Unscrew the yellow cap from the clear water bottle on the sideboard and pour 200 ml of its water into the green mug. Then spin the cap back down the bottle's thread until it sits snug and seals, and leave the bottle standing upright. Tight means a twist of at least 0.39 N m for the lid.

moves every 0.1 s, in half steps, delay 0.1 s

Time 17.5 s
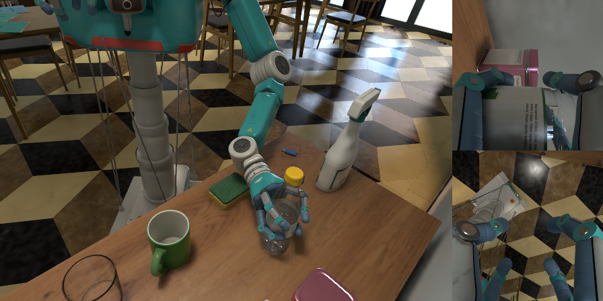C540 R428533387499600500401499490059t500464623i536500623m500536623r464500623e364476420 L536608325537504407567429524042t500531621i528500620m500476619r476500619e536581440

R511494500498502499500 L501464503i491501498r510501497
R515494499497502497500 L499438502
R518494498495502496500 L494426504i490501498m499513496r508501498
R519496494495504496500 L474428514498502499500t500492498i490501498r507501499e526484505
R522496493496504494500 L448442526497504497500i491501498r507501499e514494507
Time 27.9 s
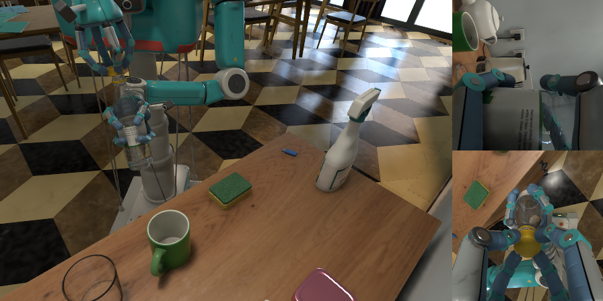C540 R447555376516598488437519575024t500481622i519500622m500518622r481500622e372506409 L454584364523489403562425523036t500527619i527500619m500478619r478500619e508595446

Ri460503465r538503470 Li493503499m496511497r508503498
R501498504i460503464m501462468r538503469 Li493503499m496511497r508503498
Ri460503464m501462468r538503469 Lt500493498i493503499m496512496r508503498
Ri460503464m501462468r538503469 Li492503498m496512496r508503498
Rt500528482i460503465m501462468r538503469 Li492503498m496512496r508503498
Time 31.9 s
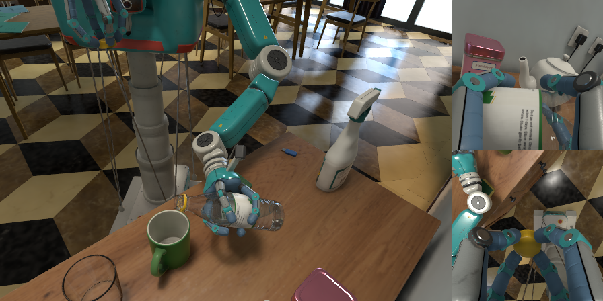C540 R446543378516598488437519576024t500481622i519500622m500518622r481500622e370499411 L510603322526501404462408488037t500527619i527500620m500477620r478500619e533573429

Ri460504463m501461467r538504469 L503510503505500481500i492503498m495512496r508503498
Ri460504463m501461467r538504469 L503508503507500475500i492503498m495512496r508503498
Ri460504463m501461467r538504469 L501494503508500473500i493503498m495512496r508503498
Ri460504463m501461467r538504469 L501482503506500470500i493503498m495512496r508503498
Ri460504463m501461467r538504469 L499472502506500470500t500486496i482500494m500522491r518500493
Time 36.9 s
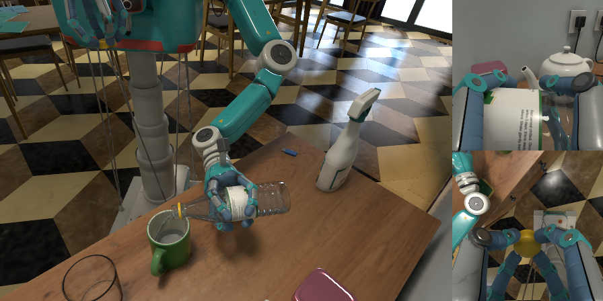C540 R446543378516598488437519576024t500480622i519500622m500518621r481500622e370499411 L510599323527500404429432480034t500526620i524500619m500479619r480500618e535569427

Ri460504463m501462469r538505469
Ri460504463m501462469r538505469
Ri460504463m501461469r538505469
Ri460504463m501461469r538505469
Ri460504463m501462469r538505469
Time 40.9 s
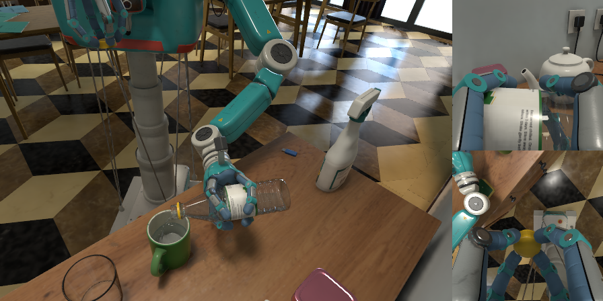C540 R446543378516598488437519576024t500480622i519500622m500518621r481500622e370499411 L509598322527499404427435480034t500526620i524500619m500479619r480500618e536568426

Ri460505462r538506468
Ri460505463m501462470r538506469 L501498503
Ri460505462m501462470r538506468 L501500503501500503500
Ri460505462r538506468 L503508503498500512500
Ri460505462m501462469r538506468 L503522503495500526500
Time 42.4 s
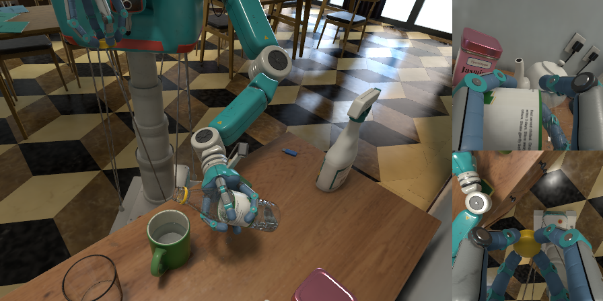C540 R446543378516598488437519576024t500480622i519500622m500518621r481500622e370499411 L509601322526502404473404490034t500526620i524500619m500479619r480500618e533574429

Ri460505462m501462470r538506468 L499496502
Ri460505462r538506468
Ri460505462r538506468
Ri460505462r538506468
Ri460505462r538506468
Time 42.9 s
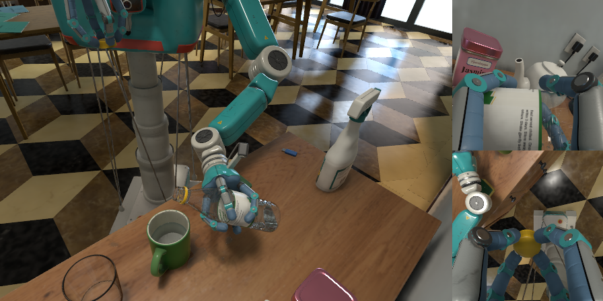C540 R446543378516598488437519576024t500480622i519500622m500518621r481500622e370499411 L509601322526502404473404491034t500526620i524500619m500479619r480500618e533574429

Ri460505462r538506468
Ri460505462r538506468
Ri460505462m501462470r538506468
Ri460505462m501462470r538506468
Ri460505462m501462470r538506468
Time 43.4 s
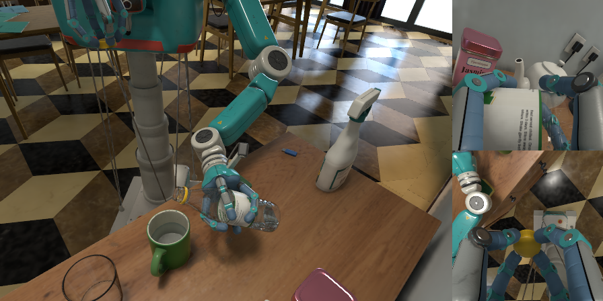C540 R446543378516598488437519576024t500480622i519500622m500518621r481500622e370499411 L509601322526502404473404491034t500526620i524500619m500479619r480500618e533574429

Ri460505462m501462470r538506468
Ri460505462m501462470r538506468
Ri460505462m501462470r538506468
Ri460505462m501462470r538506468
Ri460505462m501462470r538506468
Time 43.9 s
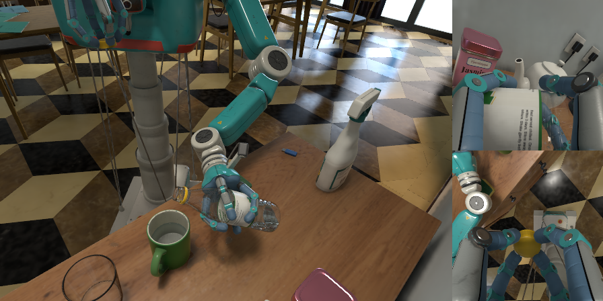C540 R446543378516598488437519576024t500480622i519500622m500518621r481500622e370499411 L509601322526502404473404491034t500526620i524500619m500479619r480500618e533574429

Ri460505462m501462470r538506468
Ri460505462m501462470r538506468
Ri460505462m501462470r538506468
Ri460505462m501462470r538506468
Ri460505462m501462470r538506468
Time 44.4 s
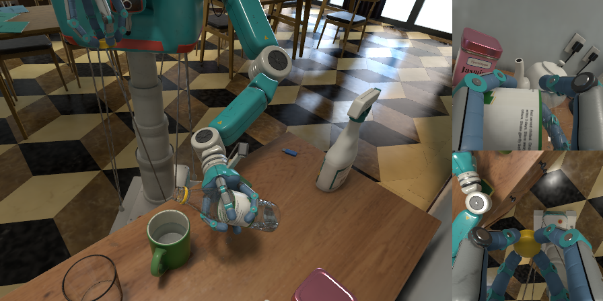C540 R446543378516598488437519576024t500480622i519500622m500518621r481500622e370499411 L509601322526502404473404491034t500526620i524500619m500479619r480500618e533574429

Ri460506462m501462470r538506468
Ri460506462m501462470r538506468
Ri460506462m501462470r538506468
Ri460506462m501462470r538506468
Ri460506462m501462470r538506468 E500497
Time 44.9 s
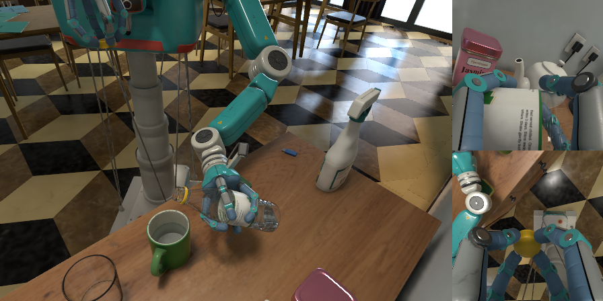C540 R446543378516598488437519576024t500480622i519500622m500518621r481500622e370499411 L509601322526502404473404491034t500526620i524500619m500479619r480500618e533574429

Ri460506462m501462470r538506468 E500479
Ri460506462m501462470r538506468 E500451
Ri460506462m501462470r538506468 E500425
Ri460506462m501462470r538506468 E500417
Ri460506462m501462470r538506468 E500432
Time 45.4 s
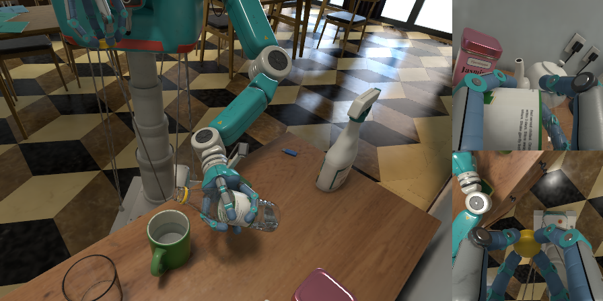C540 R446543378516598488437519576024t500480622i519500622m500518621r481500622e370499411 L509601322526502404473404491034t500526620i524500619m500479619r480500618e533574429

Ri460506462m501462470r538506468
Ri460506462r538506468
Ri460506462r538506468
Ri460506462r538506468
Ri460506462r538506468
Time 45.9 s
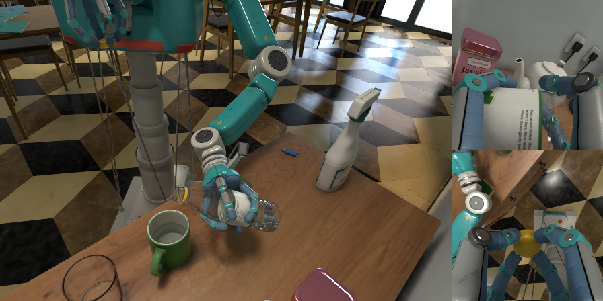C540 R446543378516598488437519576024t500480622i519500622m500518621r481500622e370499411 L509601322526502404473404491034t500526620i524500619m500479619r480500618e533574429

Ri460506462r538507468
Ri460506462m501462471r538507468
Ri460506462m501462471r538507468
Ri460506462r538507467
Ri460506462m501462470r538507468
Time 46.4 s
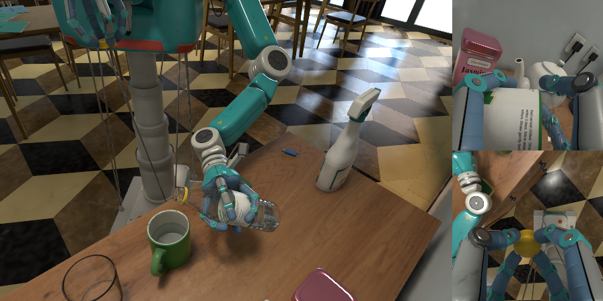C540 R446543378516598488437519576024t500480622i519500622m500518622r481500622e370499411 L509601322526502404473404491034t500526620i524500619m500479619r480500618e533574429

Ri460506462r538507468
Ri460506462r538507468
Rt500525485i460506462r539507468
Ri460506462r539507468
Ri460506462r538507468
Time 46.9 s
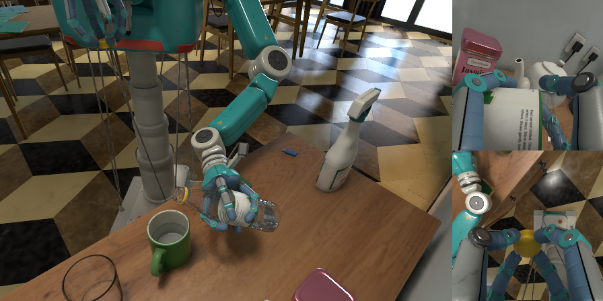C540 R446543378516598488437519576024t500480622i519500622m500518622r481500622e370499411 L509601322526502404473404491034t500526620i524500619m500479619r480500618e533574429

Ri460506462r538507468
Ri460506462r539507468
Ri460506462r539507468
Ri460506462r539507468
Ri460506462r539507468
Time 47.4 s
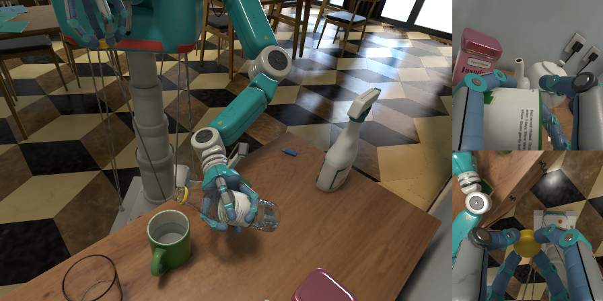C540 R446543378516598488437519576024t500480622i519500622m500518622r481500622e370499411 L509601322526502404473404491034t500526620i524500619m500479619r480500618e533574429

Ri460506462r539507468
Ri460506462r539507468
Ri460506462r539507468
Ri460506462r539507468
Ri460506462r539507468
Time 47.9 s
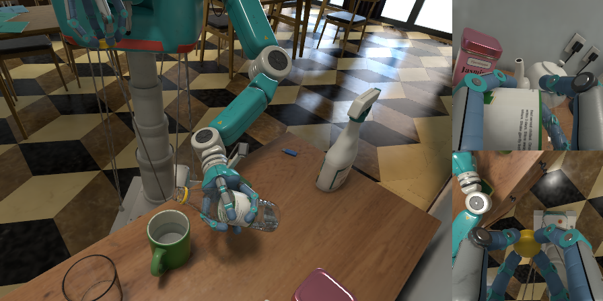C540 R446543378516598488437519576024t500480622i519500622m500518622r481500622e370499411 L509601322526502404473404491034t500526620i524500619m500479619r480500618e533574429

Ri460506462r539507467
Ri460506462r539507467
Ri460506462r539507467
Ri460506462r538507467
Ri460506462r538507467
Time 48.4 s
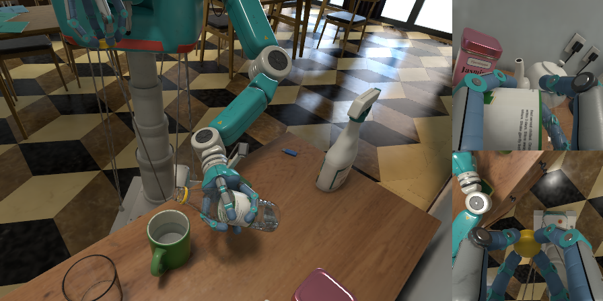C540 R446543378516598488437519576024t500480622i519500622m500518622r481500622e370499411 L509601322526502404473404491034t500526620i524500619m500479619r480500618e533574429

Ri460506462r539507467
Ri460506462r539507468
Ri460506462r539507468
Ri460506462r539507467
Ri460506462r539507467
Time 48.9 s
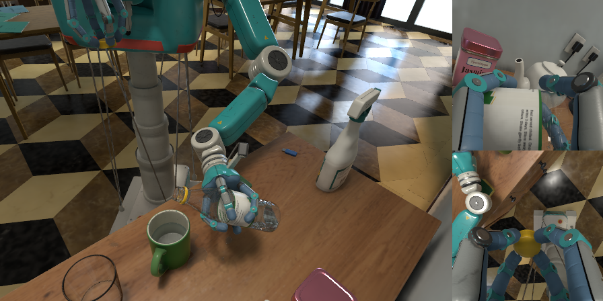C540 R446543378516598488437519576024t500480622i519500622m500518622r481500622e370499411 L509601322526502404473404491034t500526620i524500619m500479619r480500618e533574429

Ri460506462r539507467
Ri460506462r539507468
Ri460506462r539507468
Ri460506462r539507467
Ri460506462r539507467
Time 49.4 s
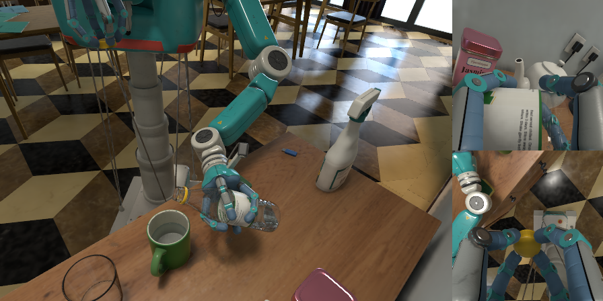C540 R446543378516598488437519576024t500480622i519500622m500518622r481500622e370499411 L509601322526502404473404491034t500526620i524500619m500479619r480500618e533574429

Ri460506462r539507468
Ri460506462r539507468
Ri460506462r539507468
Ri460506462r539507467
Ri460506462r539507467
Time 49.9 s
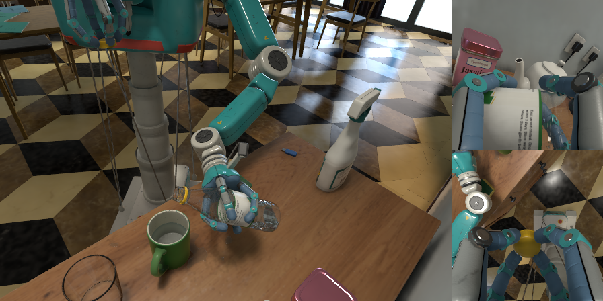C540 R446543378516598488437519576024t500480622i519500622m500518622r481500622e370499411 L509601322526502404473404491034t500526620i524500619m500479619r480500618e533574429

Ri460506462r539507467
Ri460506462r539507468
Ri460506462r539507467
Ri460506462r539507467
Ri460506462m501462471r539507467
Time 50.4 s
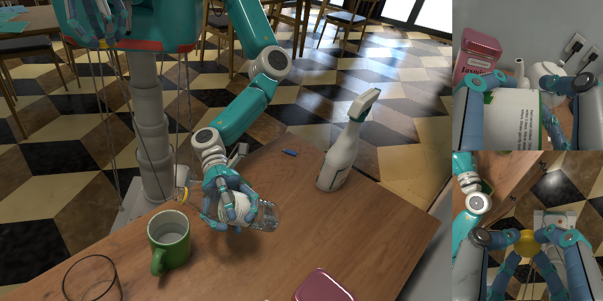C540 R446543378516598488437519576024t500480622i519500622m500518622r481500622e370499411 L509601322526502404473404491034t500526620i524500619m500479619r480500618e533574429

Ri460506462r539507467
Ri460506462r539507467
Ri460506462r539507467
Ri460506462r539507467
Ri460506462r539507467
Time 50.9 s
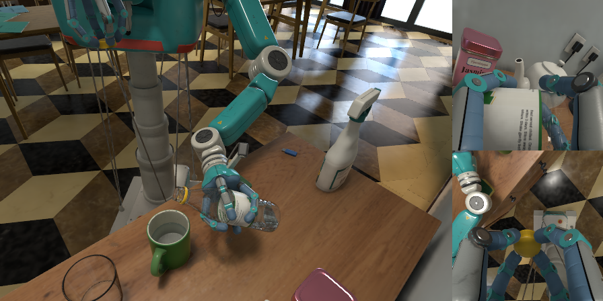C540 R446543378516598488437519576024t500480622i519500622m500518622r481500622e370499411 L509601322526502404473404491034t500526620i524500619m500479619r480500618e533574429

Ri460506462r539507467
Ri460506462r539507467
Ri460506462r539507467
Ri460506462r539507467
Ri460506462r539507467
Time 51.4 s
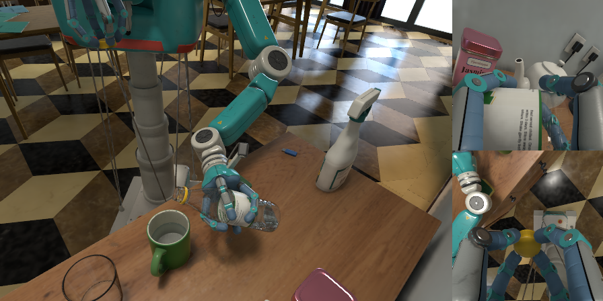C540 R446543378516598488437519576024t500480622i519500622m500518622r481500622e370499411 L509601322526502404473404491034t500526620i524500619m500479619r480500618e533574429

Ri460506462r539507467
Rt500524485i460506462r539507467
Ri460507462r539507467
Ri460507462r539507467
Ri460507462r539507467
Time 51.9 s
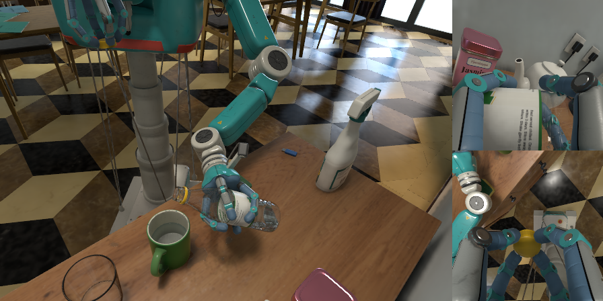C540 R446543378516598488437519576024t500480622i519500622m500518622r481500622e370499411 L509601322526502404473404491034t500526620i524500619m500479619r480500618e533574429

Ri460507462r539507467
Ri460507462r539507467
Ri460507462r539507467
Ri460507462r539507467
Ri460507462r539507467
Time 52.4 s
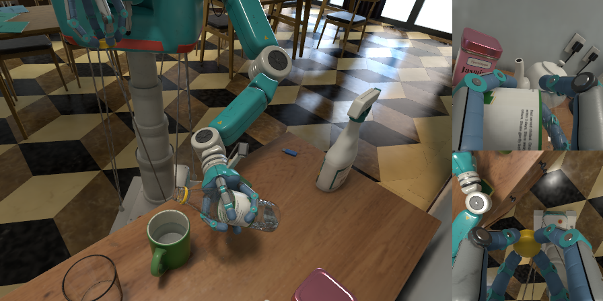C540 R446543378516598488437519576024t500480622i519500622m500518622r481500622e370499411 L509601322526502404473404491034t500526620i524500619m500479619r480500618e533574429

Ri460507462r539507467
Ri460507462r539507467
Ri460507462r539507467
Ri460507462r539507467
Ri460507462r539507467
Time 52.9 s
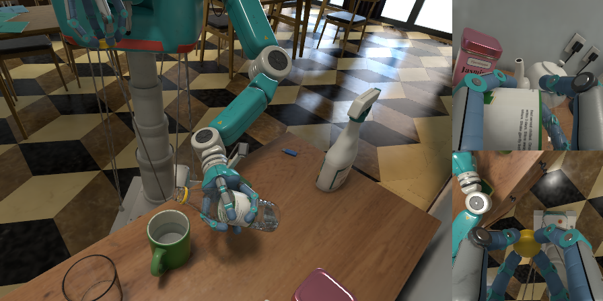C540 R446543378516598488437519576024t500480622i519500622m500518622r481500622e370499411 L509601322526502404473404491034t500526620i524500619m500479619r480500618e533574429

Ri460507462r539507467
Ri460507462r539508467
Ri460507462r539508467
Ri460507462r539508467
Ri460507462r539508467
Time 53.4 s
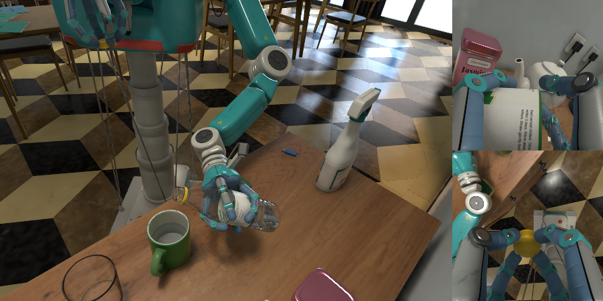C540 R446543378516598488437519576024t500480622i519500622m500518622r481500622e370499411 L509601322526502404473404491034t500526620i524500619m500479619r480500618e533574429

Ri460507462r539508467
Ri460507462r539508467
Ri460507462r539508467
Ri460507462r539508467
Ri460507462r539508467
